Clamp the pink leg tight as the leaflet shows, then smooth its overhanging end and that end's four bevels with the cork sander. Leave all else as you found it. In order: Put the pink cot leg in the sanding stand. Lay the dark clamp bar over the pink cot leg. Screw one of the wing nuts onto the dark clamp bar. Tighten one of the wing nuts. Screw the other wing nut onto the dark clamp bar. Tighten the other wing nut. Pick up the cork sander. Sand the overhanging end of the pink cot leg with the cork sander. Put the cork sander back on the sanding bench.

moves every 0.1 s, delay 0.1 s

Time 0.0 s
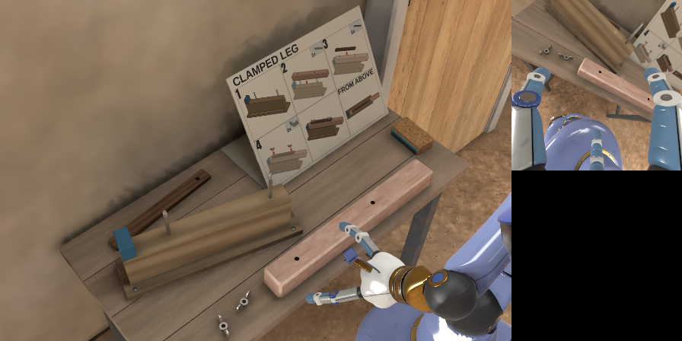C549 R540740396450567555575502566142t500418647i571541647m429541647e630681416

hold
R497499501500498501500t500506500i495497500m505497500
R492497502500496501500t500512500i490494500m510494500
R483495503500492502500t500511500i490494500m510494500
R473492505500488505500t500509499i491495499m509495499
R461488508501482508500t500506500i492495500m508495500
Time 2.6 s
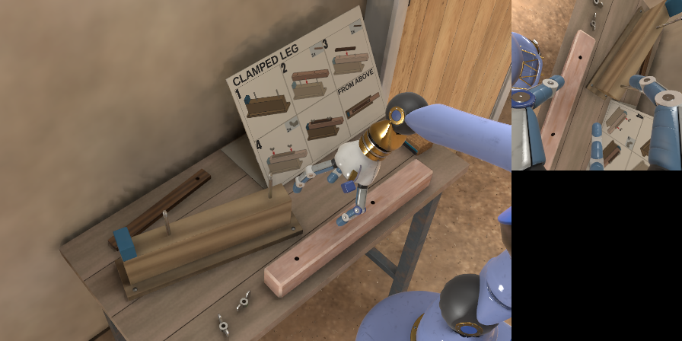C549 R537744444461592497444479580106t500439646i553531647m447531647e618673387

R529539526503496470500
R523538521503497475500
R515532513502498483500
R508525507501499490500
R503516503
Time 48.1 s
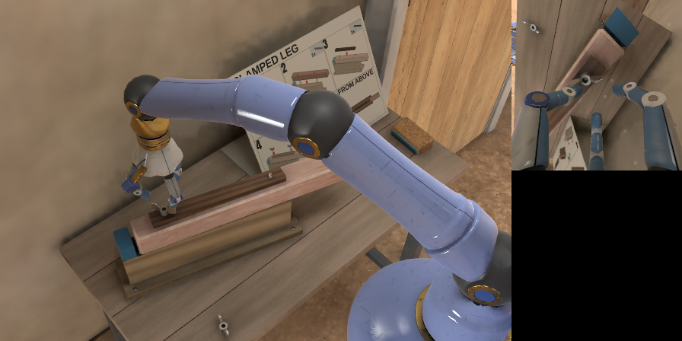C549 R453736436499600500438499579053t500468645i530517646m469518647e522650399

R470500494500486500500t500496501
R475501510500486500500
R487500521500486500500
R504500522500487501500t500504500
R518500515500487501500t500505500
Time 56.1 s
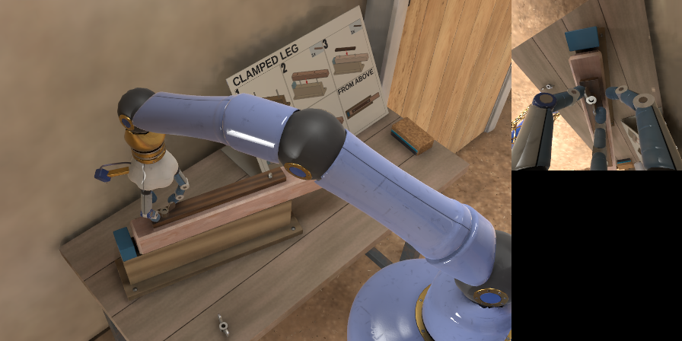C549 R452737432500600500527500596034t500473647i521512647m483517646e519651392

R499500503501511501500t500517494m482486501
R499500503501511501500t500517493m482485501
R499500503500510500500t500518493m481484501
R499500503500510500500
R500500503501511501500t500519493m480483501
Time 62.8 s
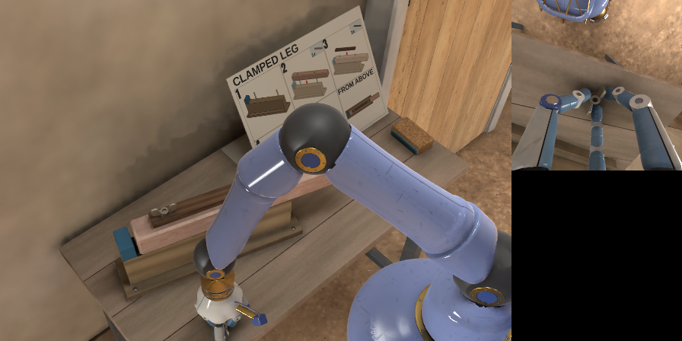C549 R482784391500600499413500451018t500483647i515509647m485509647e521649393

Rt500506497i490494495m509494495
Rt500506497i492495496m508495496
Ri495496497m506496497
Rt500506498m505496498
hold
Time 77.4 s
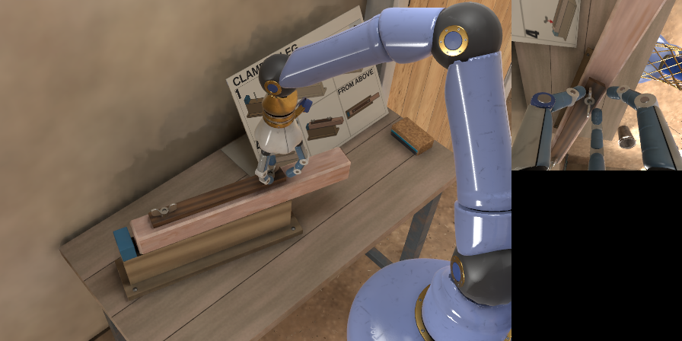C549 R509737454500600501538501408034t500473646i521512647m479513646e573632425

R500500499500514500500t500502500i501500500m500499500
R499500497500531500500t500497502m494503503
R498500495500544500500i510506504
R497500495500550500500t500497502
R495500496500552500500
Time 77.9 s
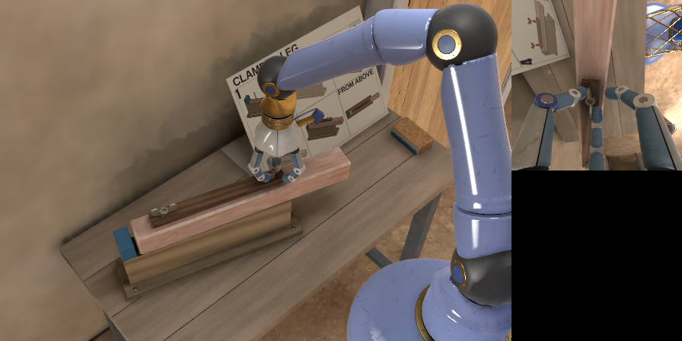C549 R509737453500600501480501402033t500474647i521512646m480512647e569629420

R494499496500553500500
R494499498500552500500t500501499
R494500499500551500500t500502499m497500500e491499494
R495500500500547501500e492500495
R495500501500544501500t500503499
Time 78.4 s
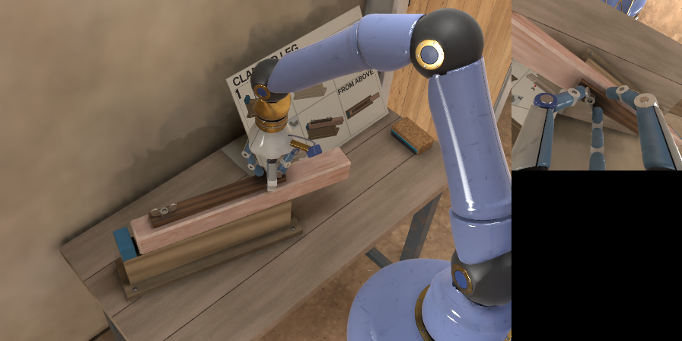C549 R506737452500600501408500461034t500474647i521512646m479513646e563628415

R495500502500541500500
R496500502499539500500m498499500
R497500503499535500500
R497500503500532500500t500503498
R498500503500530500500t500504498m497498500
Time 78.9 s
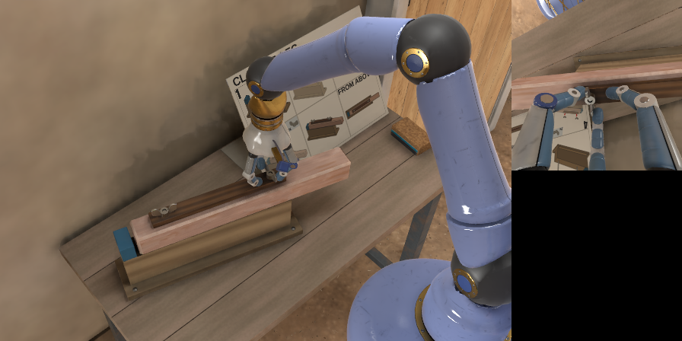C549 R504737453500600500404500529034t500473647i521512646m480514646e558628413

R498499503500528500500m496497501
R499499503500527500500i498499499m499496500
R499500502500527500500t500508497i493496497m504493498
R499500502500525500500t500513495i488493494m509490495
R499499502500525500500t500514495i489493495m508489495
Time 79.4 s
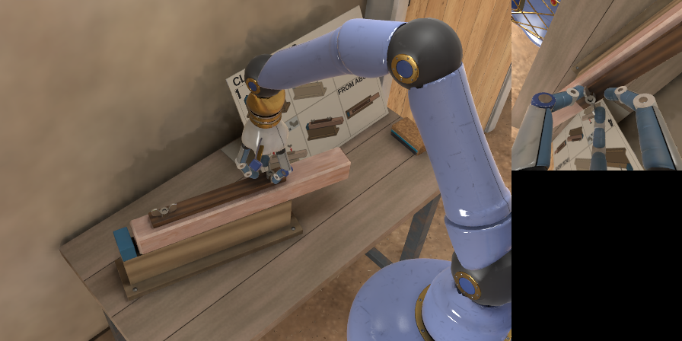C549 R503737455500600500430500572028t500472647i515509643m487516644e555629411

R498499502500525501500t500513496i494497498m504490497
R497500501500525501500t500511496i500500501m498492499
R497500501500524500500t500509497i505503503m493494502
R497500502500524500500t500508497i507504503m491495502
R497500501501520501500t500507498i506504503m489495503
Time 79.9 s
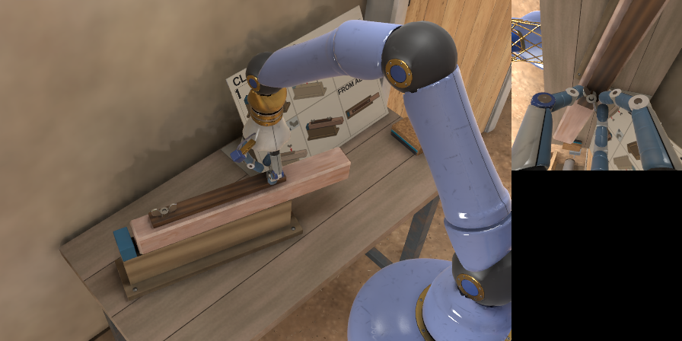C549 R504737456500600500468500595025t500471647i513508643m493515642e553629410

R496500501501514501500t500507498i505503502m488496504
R496500500500510501500t500508498i502501501m489495504
R496500500500510501500m489495503
R496500501500510500500
R495500501500510500500t500509497i499499499m489494503
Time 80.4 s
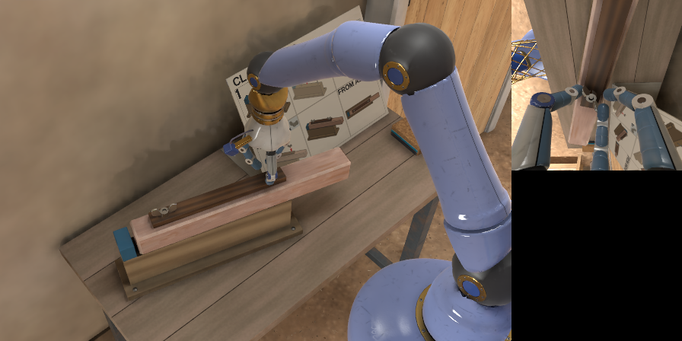C549 R504737456501600500486500599028t500469648i517510645m494515641e552629409

R495500500500510501500i499499500
R495500500500510501500
R495500501500510501500t500511497i499499499m490494503
R495500501501510501500i499500499m489494503
R495500501501511501500t500510497m488494504
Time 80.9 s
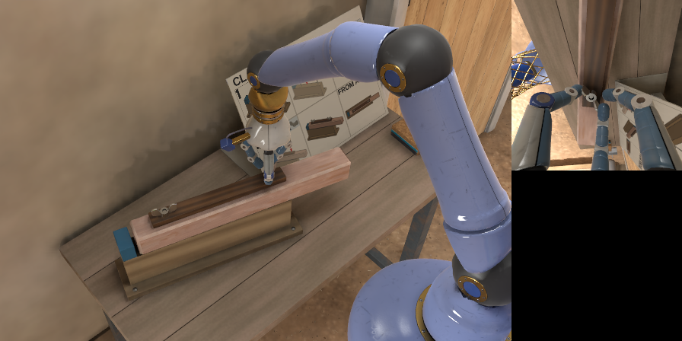C549 R505737456501600500500500600027t500469648i516509644m496515641e551629408

R494500501500511501500i501501500
R498501500500497500500i501500501m487494504
hold
hold
hold
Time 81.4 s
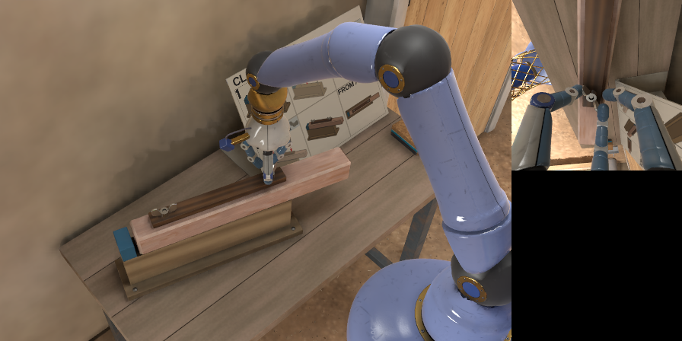C549 R505737456501600501499499600028t500470648i516509645m494515641e551629408

hold
R498500500500497500500t500509498i501501500m491499504
R498498500500492501500t500506498i504502500m488501504
R499490500502489503500t500503499i507504502m486503505
R500482500505488506500t500502499
R501476499511491511500t500497499i509505501m484504503
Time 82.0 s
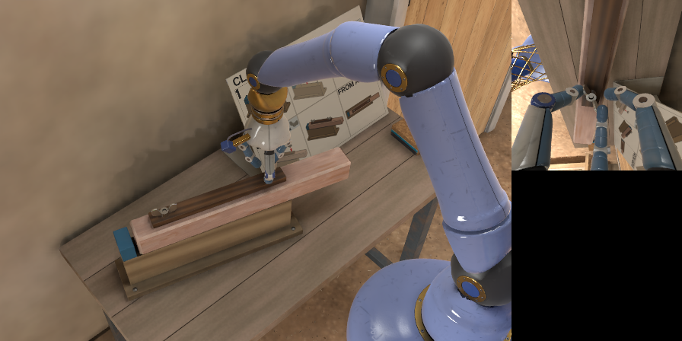C549 R504734456498600503486497599035t500470648i521512646m484517645e555626406

R502475498515496515500t500489499i511507500m483502501
R503481498513499514500t500485500i514508500m483504500
R502489499509500510500t500483500i515509500m484506500
R500495500505500505500t500488500i512507500m488506500
hold
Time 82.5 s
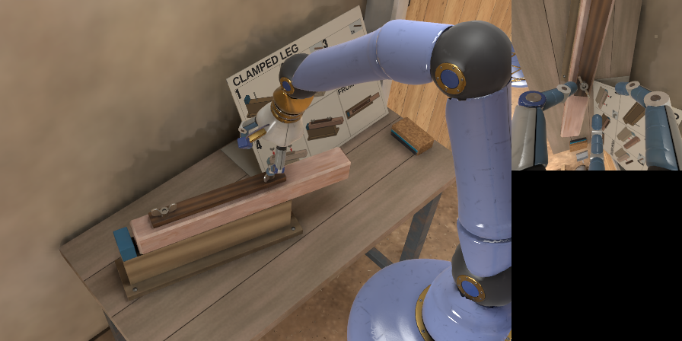C549 R504724456476594523484473595075t500453647i539522647m461523647e566618395

hold
R500500500500500500500t500499500
R500500500
B498497500
B496491500
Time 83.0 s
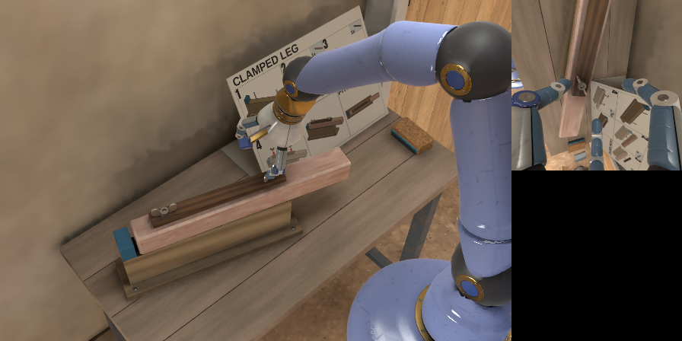C549 R504724456476594524484472595085t500449647i544525647m456526647e567618395

B493484500
B490478500
B488473500
B486467500
B484463500
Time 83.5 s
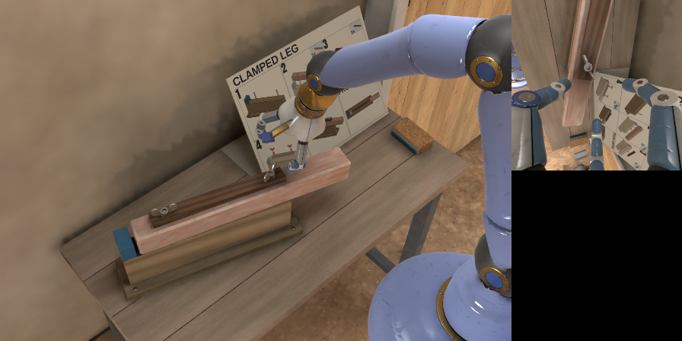C549 R518724461476594524484472595085t500449647i544525647m456526647e580618400

B482459500
B481456500
B480455500
B480455499
B479454500
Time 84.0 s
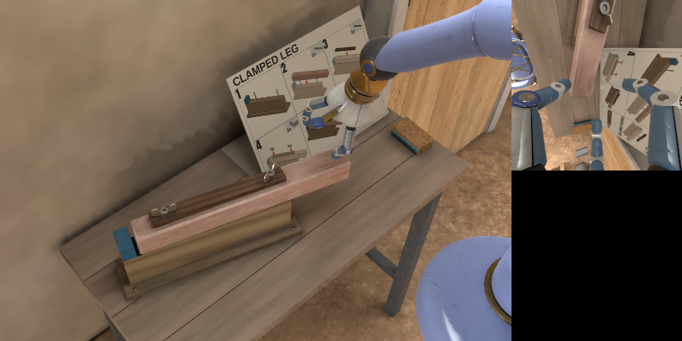C549 R542724471476594524484472595085t500449647i544525647m456526647e604618409

B480455500
B482458500
B483461500
B485465500
B487470500
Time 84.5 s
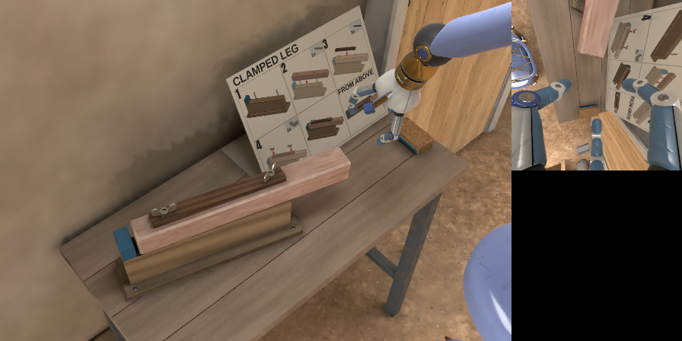C549 R565724480476594524484472595085t500449647i544525647m456526647e627618418

B489476500
B491481499
B494487500
hold
hold
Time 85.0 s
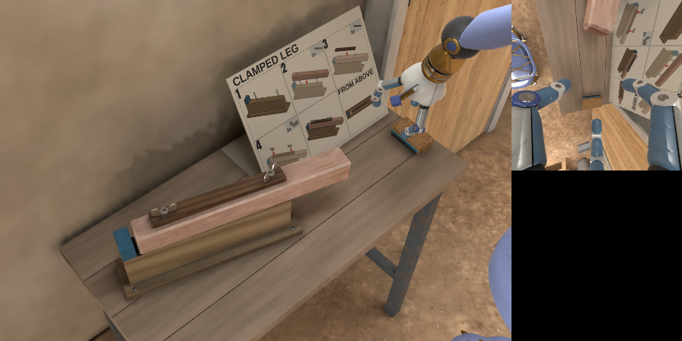C549 R574724483476594524484472595085t500449647i544525647m456526647e636618422

hold
hold
R502502502502495499500
R503504503504489498500
R506507506507482496500
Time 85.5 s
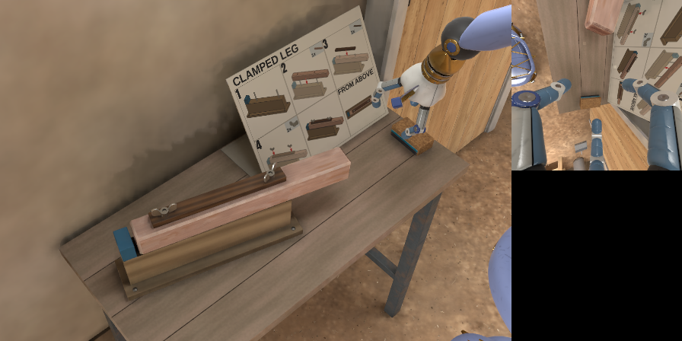C549 R574725484475594525476470592085t500449647i544525647m456526647e636618422

R509510509509474494500
R510513512512467492500
R512515513515462490500
R513515513516461490500
R513515512515462489500
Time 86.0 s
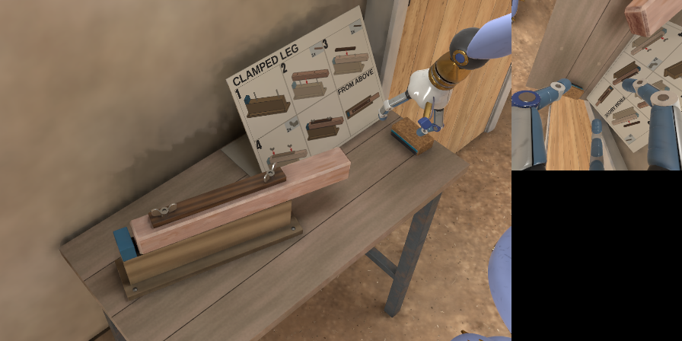C549 R580732490473591530424460551086t500449647i544525647m456526647e638619428

R512515513516461488500
R513516513516461487500
R513515513516462487500
R512515513516464487500
R512515513517463486500
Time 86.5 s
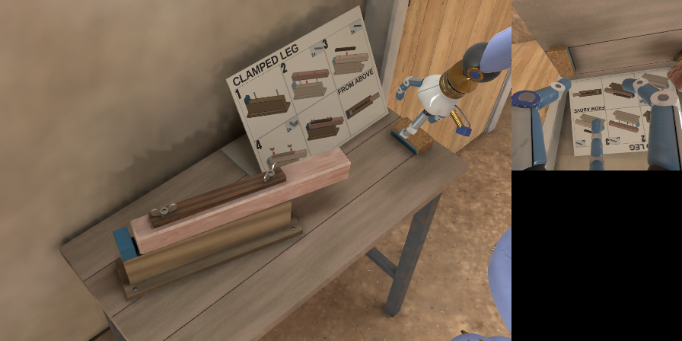C549 R586741498469588537406478475086t500449647i544525647m456526647e640623436

R513516513518462485500
R514516514518463485500
R513515514518464484500
R512514514519464483500
R512514513519466483500
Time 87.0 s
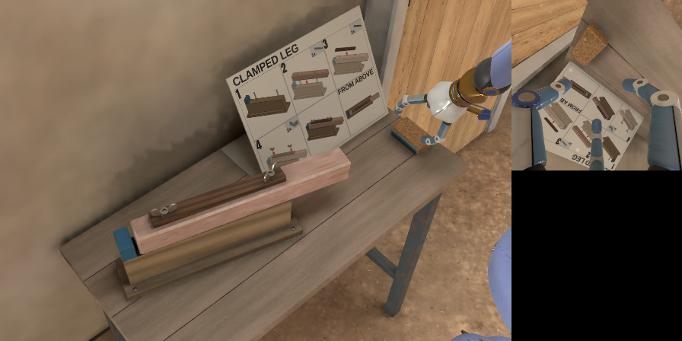C549 R593750505466584543447520418086t500449647i544525647m456526647e628627439

R513515514519466483500
R513515515520465482500
R512515515520466482500
R511515513519469482500
R510518513517473483500
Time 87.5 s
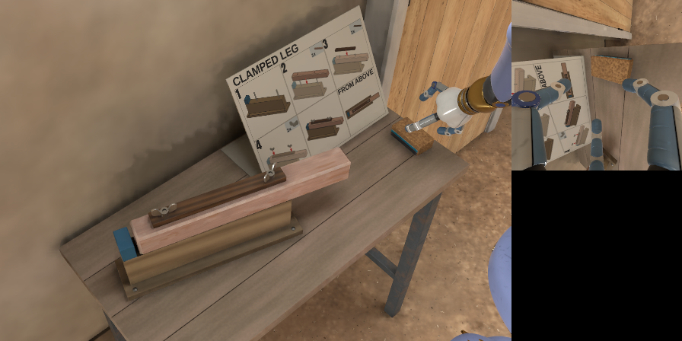C549 R599758513463579549516557419086t500449647i544525647m456526647e611639441

R508520512515477486500
R505521509511484490500
R502520507506491495500
R499515505503497498500
R499511503
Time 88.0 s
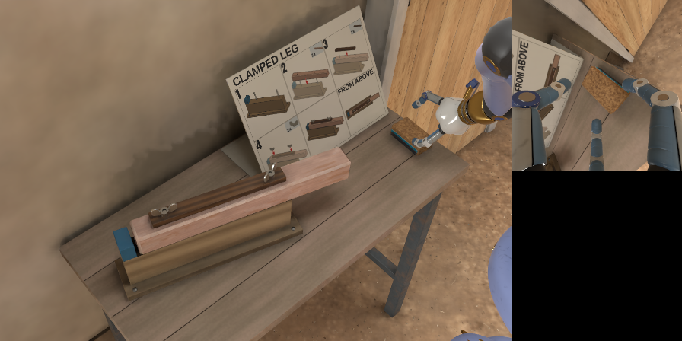C549 R601769517462577552545564438086t500449647i544525647m456526647e601654446

R499505501
hold
hold
R499503500500499500500t500503500i498499500m502499500
R498506501i496498500m504498500
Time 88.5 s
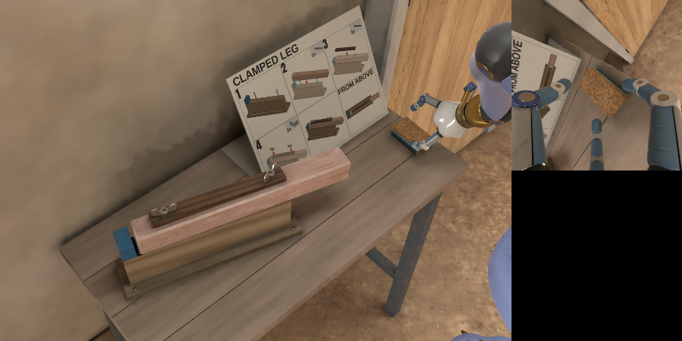C549 R601771518462577552545564438085t500450647i544525647m456525647e600656446

R496511503500499500500t500513498i484491497m516491497
R496515503500498500500t500501500i499499500m501499500
R496516503t500498500m498501500
R497514502m494504501
R498509502
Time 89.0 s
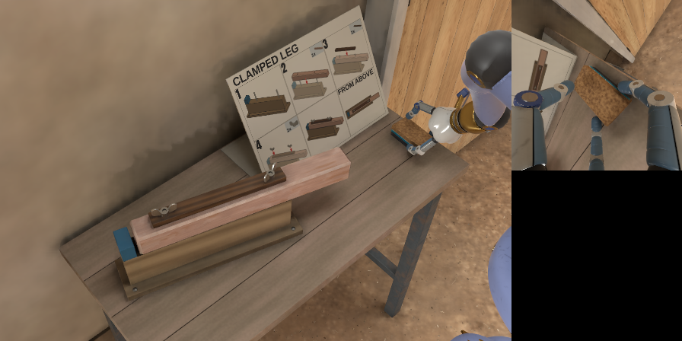C549 R599778519461577551547564439077t500453646i540523647m460523647e597663449

R499506501m499501500
hold
R500501500
hold
Rt500505500i496498500m504497500
hold
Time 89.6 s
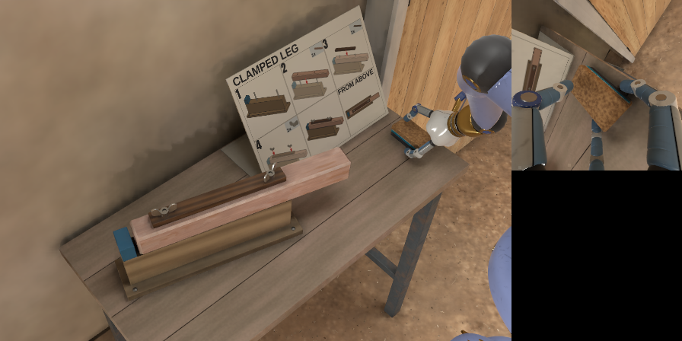C549 R598780520461577551547564439077t500454646i540523647m460523647e597665450

Rt500505500i496498500m504497500
Rt500505500i496498500m505498500
Rt500505500i496497500m505498500
Rt500504500i496497500m505498500
Rt500504500i499500500m501500500
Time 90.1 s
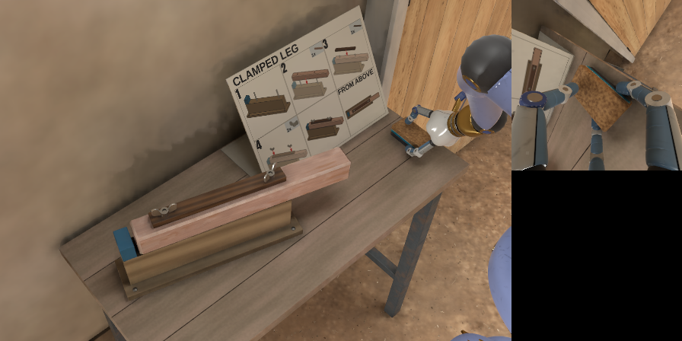C549 R598780520461577551547564439063t500462646i535520647m466520647e597665450

Rt500504501i500501500
Rt500504501
Rt500505500
Rt500506500
Rt500506500
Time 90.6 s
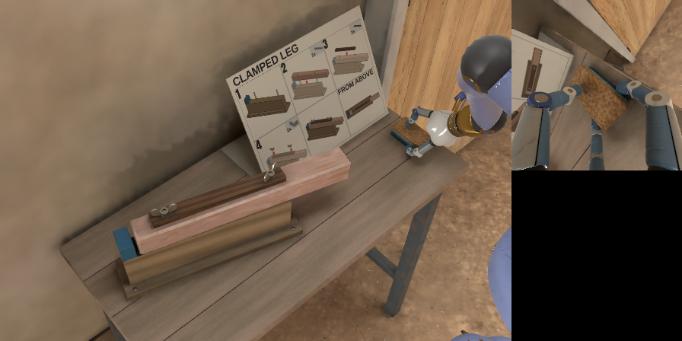C549 R598780520461577551547564439059t500469647i536520647m465520647e597665450

Rt500506500
Rt500506500
Rt500506500
Rt500506500
Rt500506500
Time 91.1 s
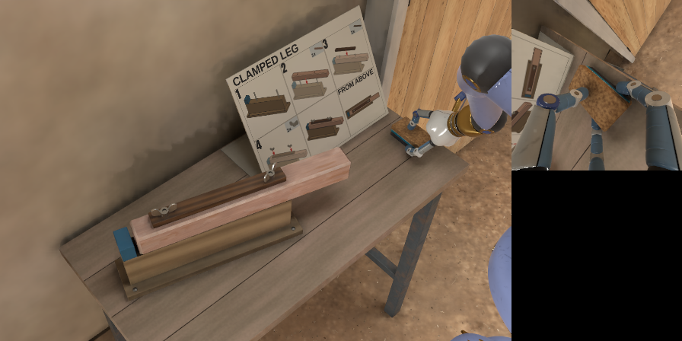C549 R598780520461577551547564439052t500479647i536520647m465520647e597665450

Rt500502499i498499499m502499499
Rt500506497i491495498m509495498
hold
Rt500506498i490495498m510495498
Rt500506498i489495498m511495498
Ri488495497m512494497
Rt500507497i487494497m513494496
Ri485494496m515493496
Rt500508497i484493496m516493496
Rt500509496i483493495m517492495
R500499500501500501500i482492495m518492495
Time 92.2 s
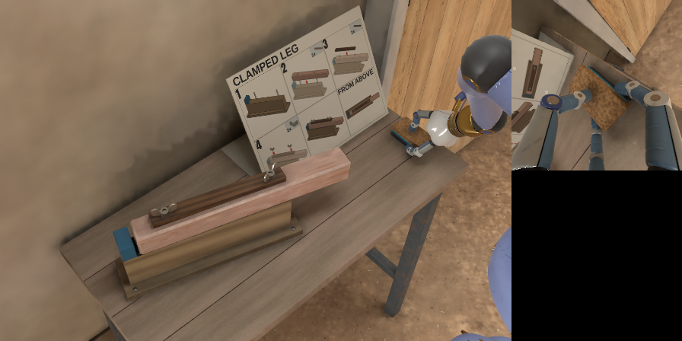C549 R598780519461576551547565440046t500483646i534519646m467518647e597665450

R500496499503500502500t500510495i481492494m519491493
R501491498504500505500i479491494m521491493
R500487497505501507500i477492493m523491492
R497484495501504510500t500505498i475492492m524492492
R493483491493508513500t500505498i474492491m526493491
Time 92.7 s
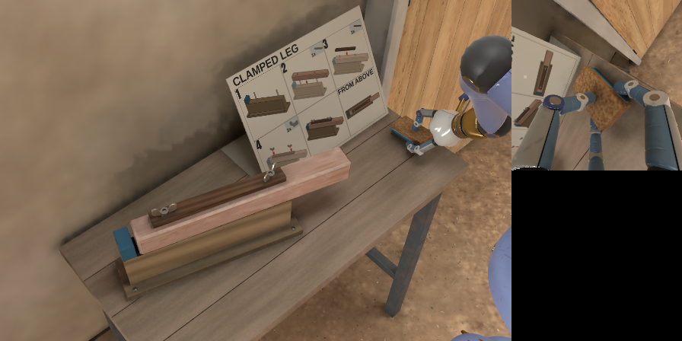C549 R598775518455570556540572443041t500489643i534517646m468516646e597663449

R488484487482511514500i473492490m527493490
R483485485472514513500t500506497i472492489m528492489
R480486484467516511500t500507497i470491489m530492489
R481487484466516508500i469491488m531491488
R482487485466517506500i468490487m532491486
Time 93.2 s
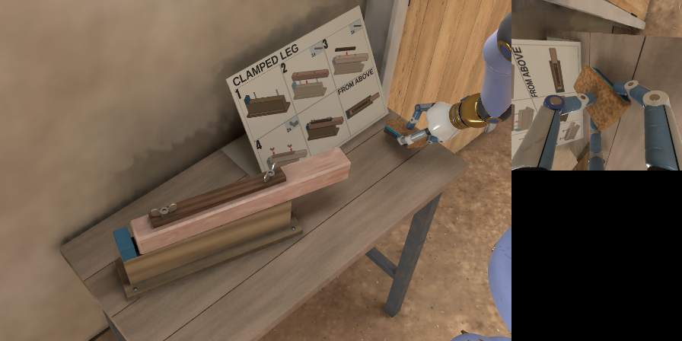C549 R590768510451579536506545411040t500490643i533517646m468516646e614645450

R483487487467517504500t500507496i467490486m534490485
R481487487467518503500t500508496i465489485m535490485e511495503
R481487486465520501500i464489484m536489484
R481488484464521499500i463488483m537489483
R480489483464521496500i462488482m538488482
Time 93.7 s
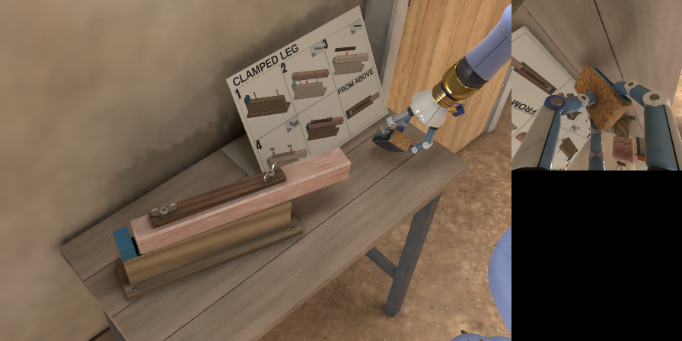C549 R580761501453588500471484406039t500490643i533517646m468516646e617642451

R480489484464520494500t500509495i460488481m539488480
R481489485466519493500m540488480
R481490485467518491500i461488481
R481490484466518489500t500508496i461489482m538490482
R480490484467518487500
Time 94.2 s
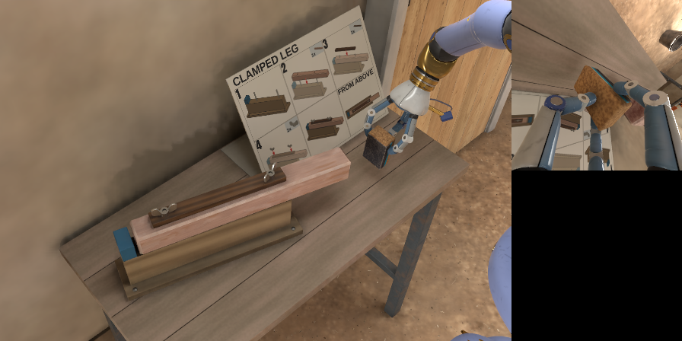C549 R570755491458582462436443448039t500490643i533517646m468516646e609653454

R479490484469516486500t500507497m539490481
R479492484473513487500
R481494487479509490500t500506497i461490482
R484496490487506494500
R488498493493503497500m539491481
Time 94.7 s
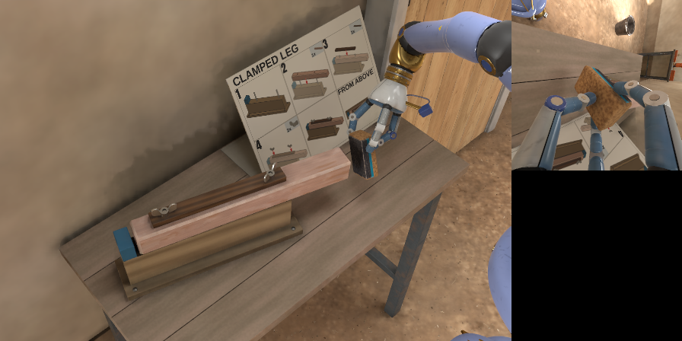C549 R559750482464567436415448494039t500490643i533517646m468517646e604665458

R492500495t500505497
R497500498t500505498i460491482
Rt500504498
Rm539491481
Rt500504498
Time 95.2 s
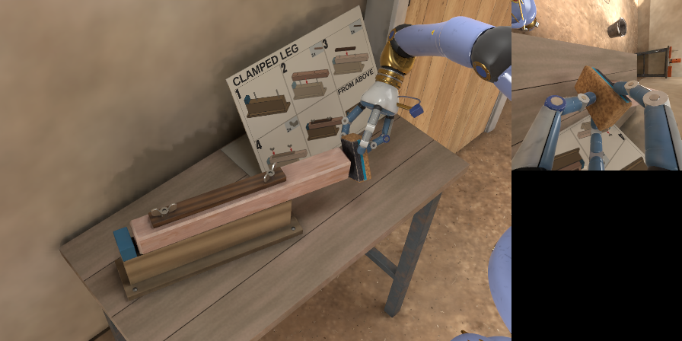C549 R556750481464565434414450498040t500490643i533517646m468517646e604666458

R498500499i460492481
R493499496t500503499m540492481
R492504492
R498517487
R501518489
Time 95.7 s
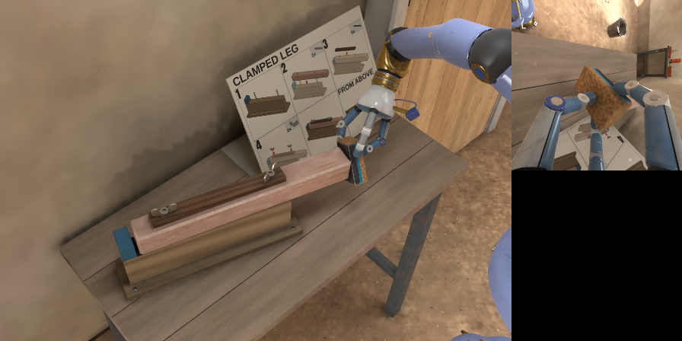C549 R554753477464565434414450497040t500490644i533517646m468517646e602666456

R496497502
R491477515t500503499
R489469519
R492478513t500502499
R499502498
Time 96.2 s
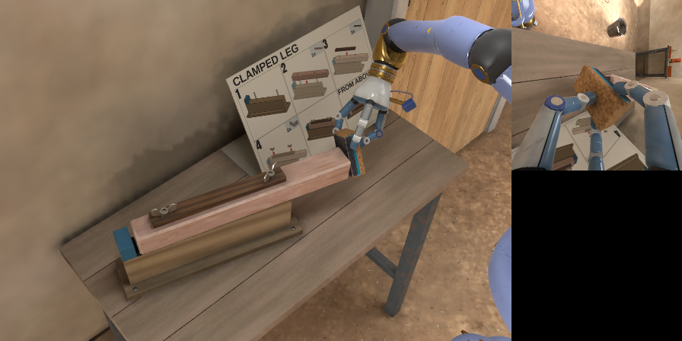C549 R552745483464566434413450497040t500489644i533517646m468517646e603667458

R505522485
R507530479
R505521484
R499496498
R493475511
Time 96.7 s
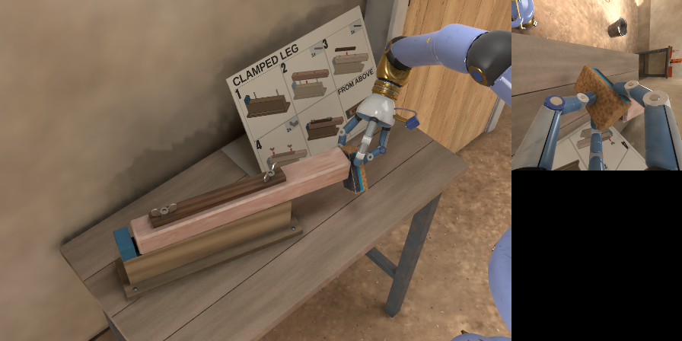C549 R554753477464565434414450498040t500489643i533517646m468517646e602666456

R490467516
R493476511t500502500
R499501496
R505521484
R507529479
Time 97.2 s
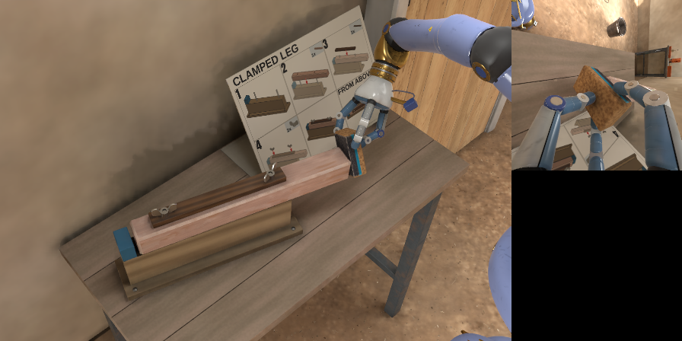C549 R554749479464566434414450497040t500489644i533517646m468517646e602665456

R504521485
R497498500
R492478513m540492480
R489469519
R491478514
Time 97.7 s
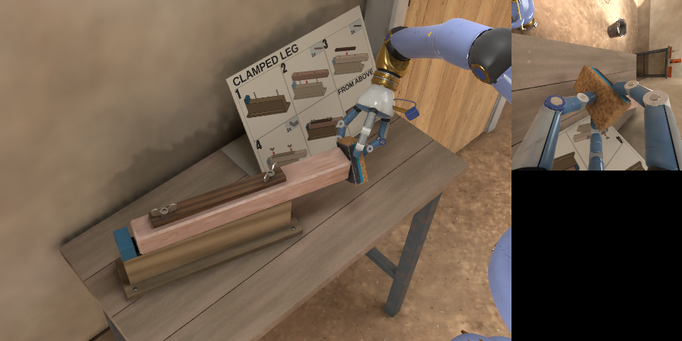C549 R553746480464566434413450497040t500489644i533517646m468517646e602665456

R498503499
R504523487
R506531481
R504522487
R497498502
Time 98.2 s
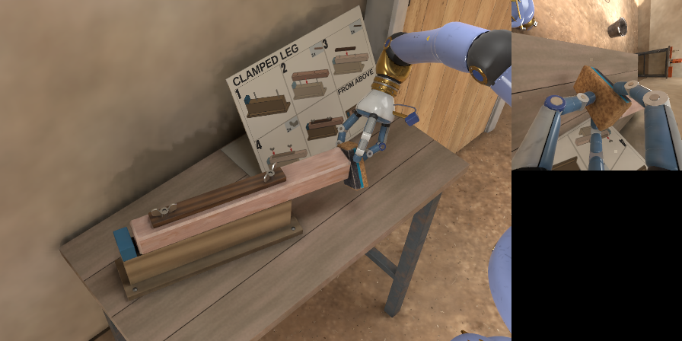C549 R555754476464565433414449497040t500489644i533517646m468517646e601667456

R491478514
R489470519
R492479513
R499502497
R504521485
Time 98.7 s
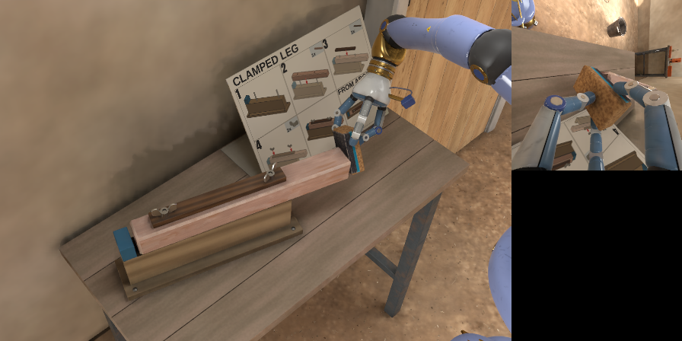C549 R552746482464566434413450497040t500489644i533517646m468517646e602667457

R507530479
R505521484
R498496499
R493475511
R490467516
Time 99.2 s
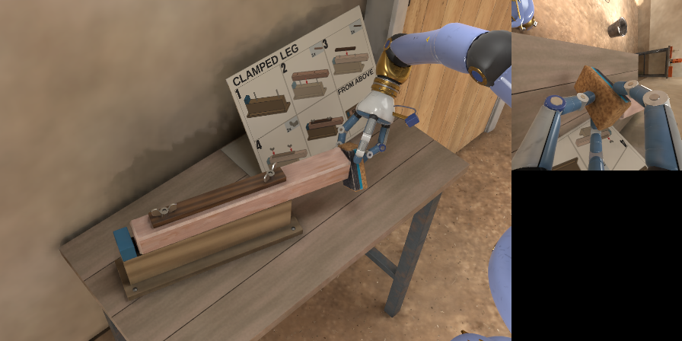C549 R554750479464566434414450497040t500489644i533516646m468516646e602666456

R492476511
R499500496
R505521484
R507529478
R504521484
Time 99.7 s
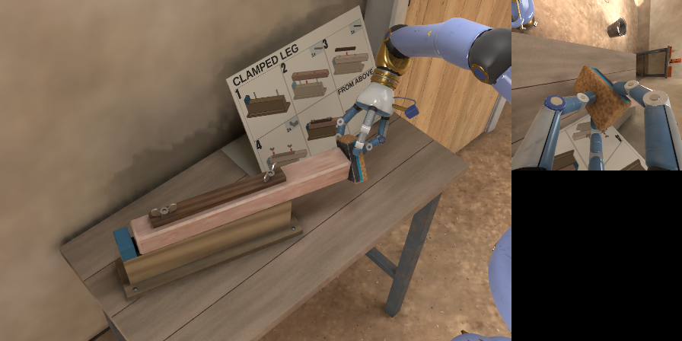C549 R555752476464565434414450497040t500489644i533516646m468516646e601665455

R497497500
R491478513
R489470519
R491479514
R498502499
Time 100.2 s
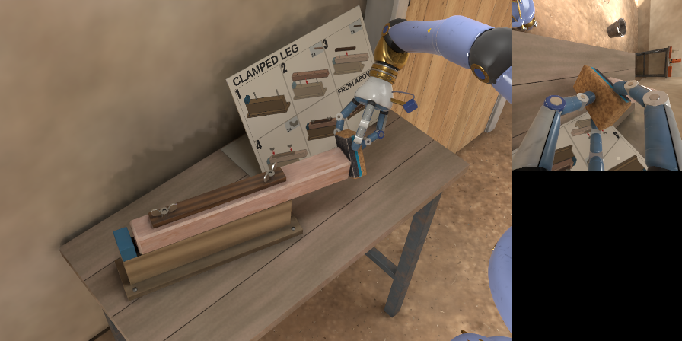C549 R552745481465566434413450497040t500489644i533516646m468516646e602666456

R502518489
R501514491
hold
hold
R500498499502500499500
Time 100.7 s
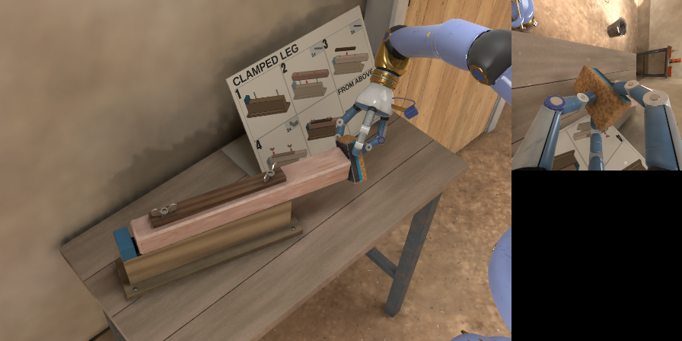C549 R553749479464566434414450497040t500489644i533516646m468516646e602666456

R502495500504500496500
R503488500511498489500
R502483499517497482500
R497479496521496478500
R492479493522495477500
